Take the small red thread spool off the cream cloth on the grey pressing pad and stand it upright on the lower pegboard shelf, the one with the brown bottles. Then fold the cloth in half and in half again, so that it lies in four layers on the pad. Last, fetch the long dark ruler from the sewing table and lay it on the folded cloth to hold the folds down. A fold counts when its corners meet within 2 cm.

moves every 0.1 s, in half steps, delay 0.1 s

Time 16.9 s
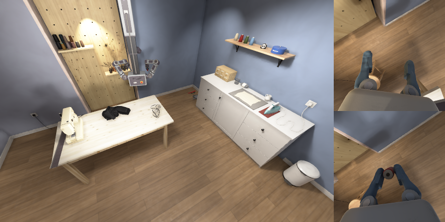C542 R394779874491587549598500518020e444721823 L305779859508595530597500475072e269717789

B519570541
B519567540
B518565538
B518561536
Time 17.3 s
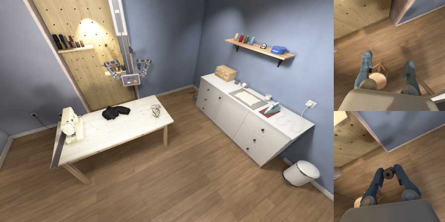C542 R351779878485587548595500530020e408721834 L266779853504595531599500487072e239717780

B517558534
B515553532
B514549530
B513545527
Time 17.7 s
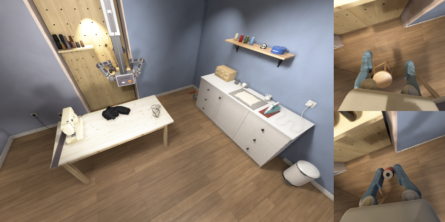C542 R317779879481587546592500539020e378721840 L234779845501595531600500496072e215717770

B512540524
B510535520
B505529517
B501524514
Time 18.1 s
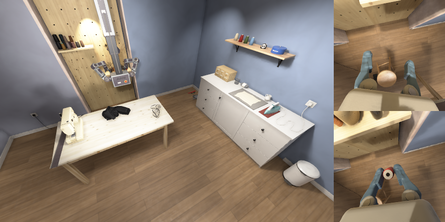C542 R291779876477587545589500545020e359721842 L211779837499595531600500503072e200717762

B499518511
B499513508
B500507504
hold
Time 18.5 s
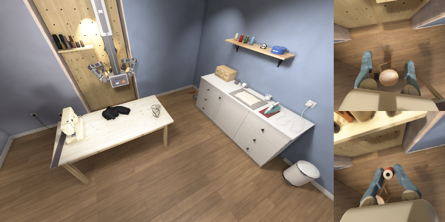C542 R284779873476587544588500548020e352721840 L204779832498595531600500506072e195717756

hold
hold
hold
hold
